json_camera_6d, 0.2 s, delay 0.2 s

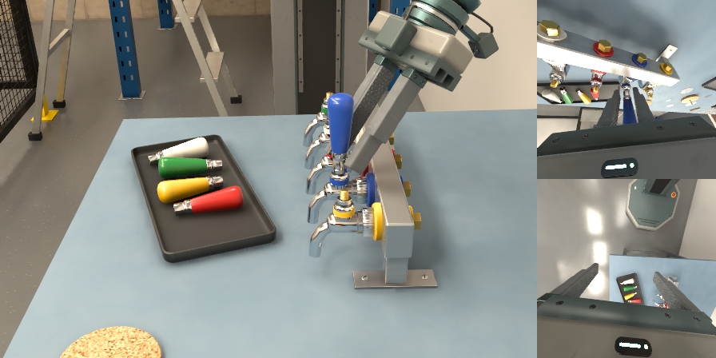R -159 -436 1028, 4 87 49, 99 2 -11, 128. L 92 -29 796, -52 85 11, 49 40 -77, 30. Camera 471, -4 -87 -48
{"right": {"position": [-0.159, -0.436, 1.028], "rotation": [0.110, -0.486, 0.867, 0.993, 0.022, -0.114], "gripper": 0.128}, "left": {"position": [0.092, -0.029, 0.796], "rotation": [0.701, 0.347, 0.623, 0.488, 0.404, -0.774], "gripper": 0.030}}

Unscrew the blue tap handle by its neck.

{"right": {"position": [-0.160, -0.436, 1.028], "rotation": [0.110, -0.486, 0.867, 0.993, 0.022, -0.114], "gripper": 0.128}, "left": {"position": [0.092, -0.028, 0.793], "rotation": [0.781, 0.475, 0.405, 0.165, 0.468, -0.868], "gripper": 0.008}}
